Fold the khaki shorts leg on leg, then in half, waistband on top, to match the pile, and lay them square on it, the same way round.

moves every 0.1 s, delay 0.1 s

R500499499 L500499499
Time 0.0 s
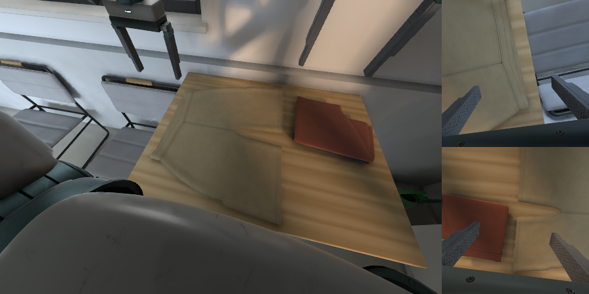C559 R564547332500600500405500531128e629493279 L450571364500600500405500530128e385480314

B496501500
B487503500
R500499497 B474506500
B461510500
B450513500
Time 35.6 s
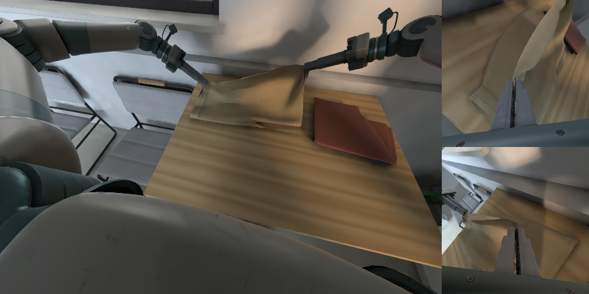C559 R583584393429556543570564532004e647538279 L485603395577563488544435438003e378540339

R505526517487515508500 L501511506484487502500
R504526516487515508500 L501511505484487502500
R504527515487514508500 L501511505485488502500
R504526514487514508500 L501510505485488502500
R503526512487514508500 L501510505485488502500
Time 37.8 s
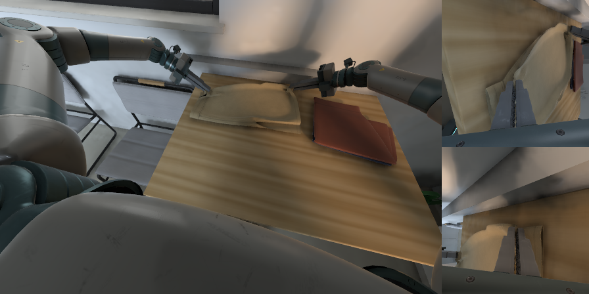C559 R587617408435557549555581478004e636554293 L486617401578562486561421489003e387543346

R499489493507493495500 L500494495509506499500
R498482489510490494500 L499491493512508499500
R497479487511489494500 L499489492513509499500
R496476485511489493500 L498487491512509498500
R496474483511489493500 L498486489512510498500
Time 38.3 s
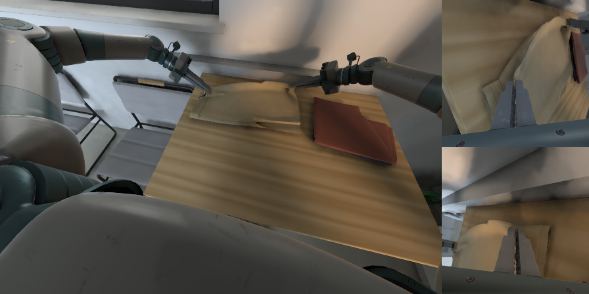C559 R586612405433556549562578494004e639552290 L486614399577562487558423473003e385543344

R496471480511489493500 L498485488512510498500
R495469478511489494500 L498484486513510498500
R495467476510488493500 L497484485513509498500
R494467474510488493500 L497483484513509498500
R493466472510488493500 L497482483512510498500
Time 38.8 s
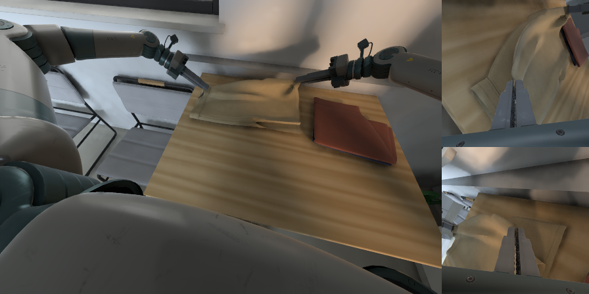C559 R584598396431556546570569519004e646545281 L485608394577562489550429450003e378541340

R493466470511489494500 L497482483512510498500
R493465469511489494500e512484481 L496482481512510499500
R493466468511489493500e512482478 L496483480513509499500
R492466466510488493500e511483478 L496482479513509498500
R492467465510488493500e511486477 L496483479513509498500
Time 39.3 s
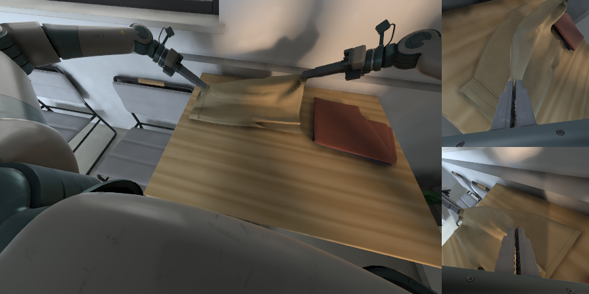C559 R581586384430556545571559538004e650539273 L483601387577563489541438433003e373540335

R491469464510488493500e510488478 L496483478512510498500
R492470464511488494500e510489477 L495484478512510499500
R492471463511488494500e509489478 L495484477512510498500
R491472462511488494500e509491477 L495486476513510498500
R491473462510489493500e508492478 L495486476513510498500
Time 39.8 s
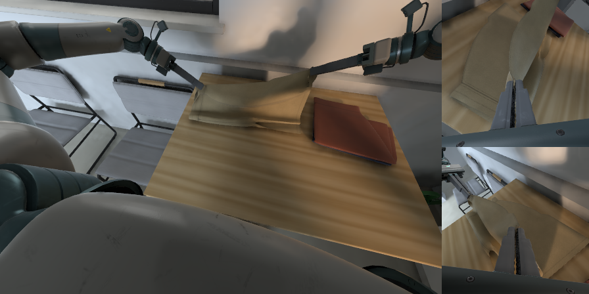C559 R577572368428556541568542560004e656532260 L481594377578562490528452417003e366539328

R491475463510489493500e508493477 L495487477513510498500
R492478464510489493500 L496487477512509498500
R492480464511488493500 L496489478512509499500
R492482465511488493500 L496490478512509499500
R492483466510488493500 L496491479513510499500
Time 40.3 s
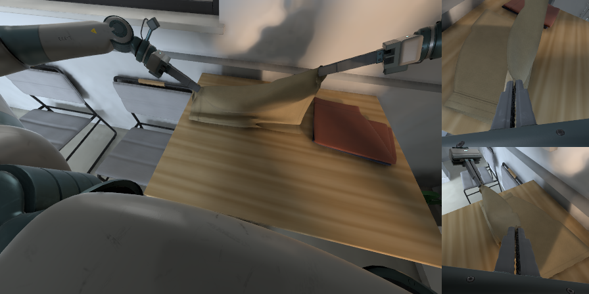C559 R574563353428558539560525576004e660529251 L479590368578562491515468406003e360539322

R493484469510489494500 L496492480513510498500
R493486471510489494500 L496493482513510498500
R494489473510489494500 L496494483512510498500
R495490476511488493500 L497494485512510498500
R496492479511488493500 L497495487512509498500
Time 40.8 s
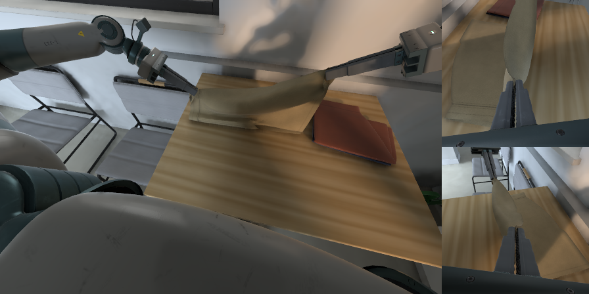C559 R571558341428559536549507587004e661529244 L478587361578562492500486401003e356541317

R497493483510489493500 L498496489512509498500
R497495489507492496500 L499497492509506499500
R498497494
L500499498
hold
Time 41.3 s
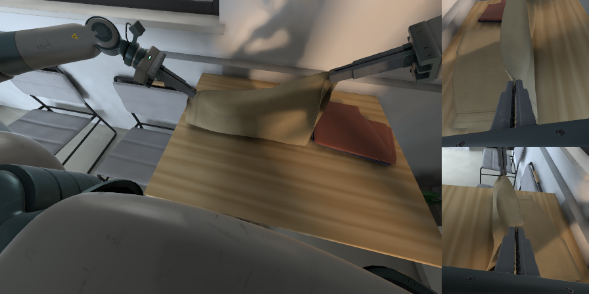C559 R570556337428560534539495592004e662530242 L477586358579561492492497400003e355541314

hold
hold
hold
hold
hold
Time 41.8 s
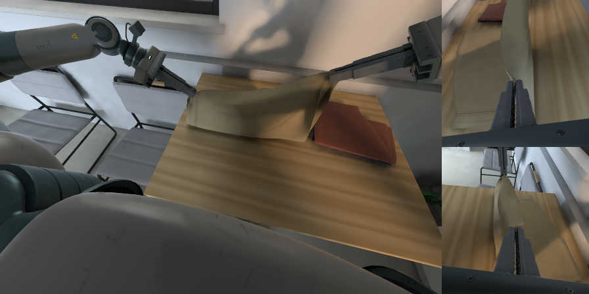C559 R570556337427560534539496592004e662530242 L477586358579561492492497400003e355541314

hold
hold
hold
hold
hold
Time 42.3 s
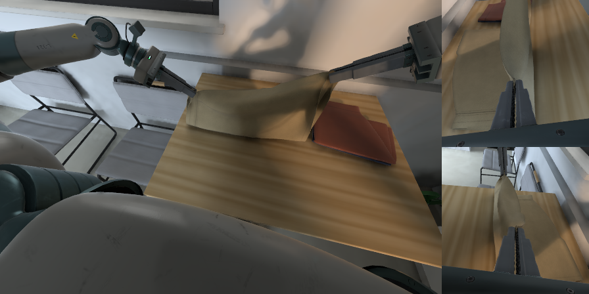C559 R570556337427560534539496592004e662530242 L477586358579561492492497400003e355541314

hold
hold
hold
hold
hold
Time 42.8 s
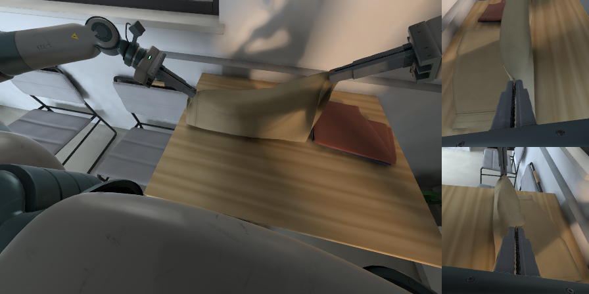C559 R570556337427560534539496592004e662530242 L477586358579561492492497400003e355541314

hold
hold
hold
hold
hold
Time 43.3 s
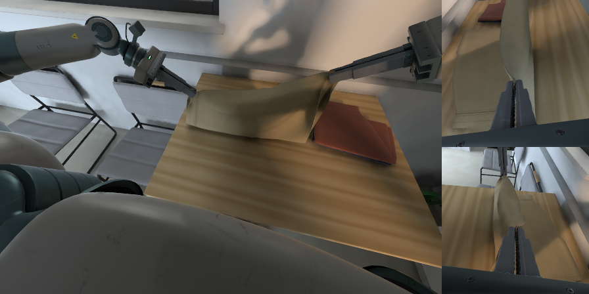C559 R570556337427560534539496592004e662530242 L477586358579561492492497400003e355541314

hold
hold
hold
hold
hold
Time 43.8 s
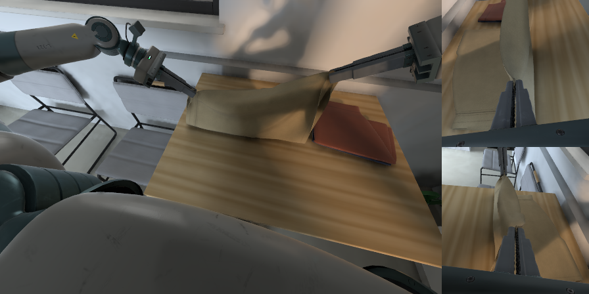C559 R570556337427560534539496592004e662530242 L477586358579561492492497400003e355541314

hold
R501501501498503501500 L500500501498498500500
R502503504496505503500 L500501502495496500500
R503506506494507504500 L500502504493494501500e503496504
R503508508493508505500 L501503505492494501500
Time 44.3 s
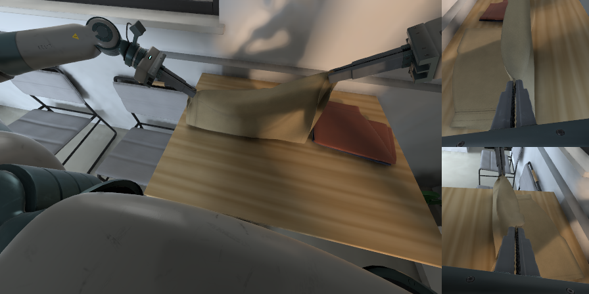C559 R570557339427559535543500590004e662530243 L477587359579561492496492400003e355541315

R504509510493508505500e498499506 L501503507492493501500
R504510512493508505500 L501504507492493501500
R504511513493508504500 L501505508492493501500
R504513514493508505500 L501506509492493500500
R505513515493508505500 L501506510492493500500
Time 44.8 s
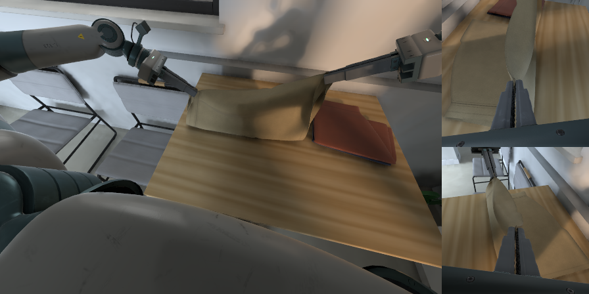C559 R572561343427558537552512584004e662530244 L478589362579561493505482402003e356540316

R506515517493508505500 L502506511492493500500
R505515518493508505500 L502506512492493501500
R505516519493508505500 L502507512492493501500
R505517520493508505500 L502507513492493501500
R506516521493508505500 L502507513492493501500
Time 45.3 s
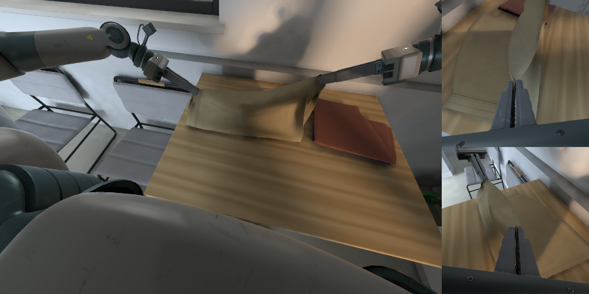C559 R574568351427557539560525576004e661532248 L479592367579561493515470406003e358540319

R506518522493508504500 L503507513492493500500
R507518522493508504500 L503508514492493500500
R507519523493508505500 L503508514492493500500
R506519524493508505500e494505518 L503508515492493501500
R506519525493508505500 L503508515492493501500
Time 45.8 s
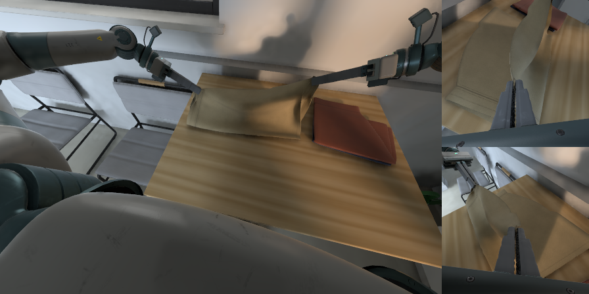C559 R577576361428556541566537566004e659535254 L480596373579560493524459412003e361541323

R507520525493508505500 L503508516492494501500e512499514
R507520525493508505500 L502508516492493501500e512497513
R507519525493508505500 L503508515492493501500
R507520525493508504500 L503509515492493501500
R507518526493508504500 L504508516492493500500
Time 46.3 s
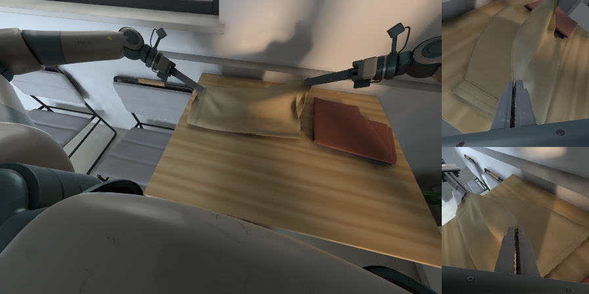C559 R580586373428555543569550552004e656539264 L481600381579561494534448422003e366540329

R506518527493508504500 L503508516492493500500
R507518527493508505500 L503508517492493500500
R507517528493508505500 L503508517492493501500
R507517528493508505500 L504507517492493501500
R507515528493509505500 L504507516492493501500
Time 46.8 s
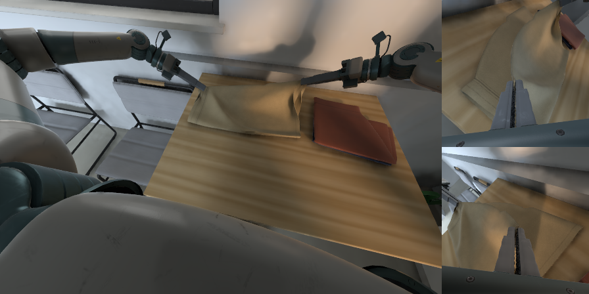C559 R582593384429555544570559540004e652543271 L483603388579560494540440431003e370541333

R507515527493509505500 L503508516492493501500
R507515526493509504500 L503508514492493500500
R506515525493508505500 L503507513492493500500
R506516522493508505500 L502507512492493500500
R506515520494508505500 L502508511492493501500
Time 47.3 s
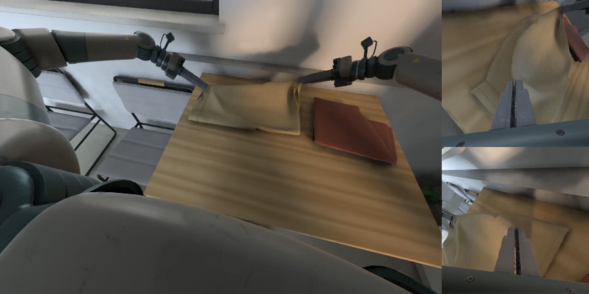C559 R585601397431555547569568523004e645548282 L484607395580560494547432444003e376542338

R505516517494508504500 L502509509492493501500
R504516515493508504500 L502509507492493501500
R503516512493508505500 L501509506492493501500
R503517510493508505500 L501509505492493501500
R503517509493509505500e490507511 L501509504492493501500e511501507
